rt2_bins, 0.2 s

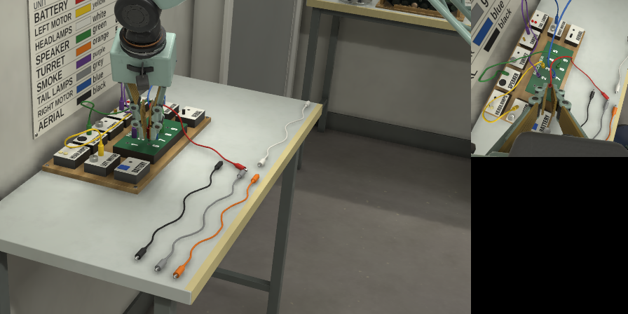R 960 -239 865, 10 -37 -93, -96 -26 0, 11. Camera 310 1178 1577, 27 -86 -44, -94 -34 8

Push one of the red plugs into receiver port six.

0 128 128 122 128 128 128 255
